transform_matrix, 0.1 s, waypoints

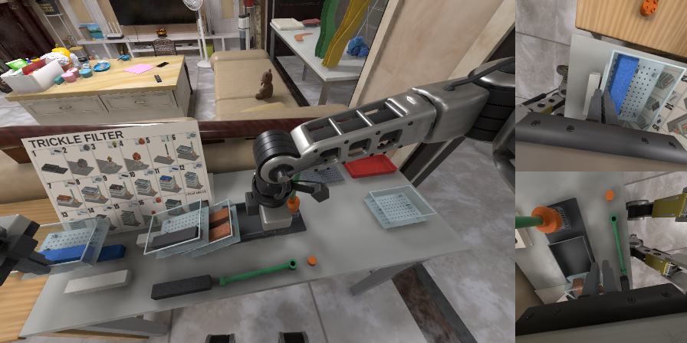R 318 -28 919, 0 3 -100, -99 -15 0, 7. L 255 450 880, 0 0 -100, 99 15 0, 3. Base. Camera 119 -2 1314, 68 -2 -74, -3 -100 0
right matrix: 0.150 -0.989 0.000 0.318 -0.988 -0.150 0.028 -0.028 -0.028 -0.004 -1.000 0.919; gripper: 0.007
left matrix: -0.148 0.989 -0.001 0.255 0.989 0.148 -0.005 0.450 -0.005 -0.002 -1.000 0.880; gripper: 0.003
base: 0.000 0.000 0.000

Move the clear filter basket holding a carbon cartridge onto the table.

right matrix: 0.173 -0.985 0.002 0.315 -0.985 -0.173 -0.001 0.027 0.001 -0.002 -1.000 0.920; gripper: 0.009
left matrix: -0.145 0.989 0.001 0.255 0.989 0.145 -0.008 0.450 -0.008 0.000 -1.000 0.881; gripper: 0.000
base: -0.001 0.000 0.000
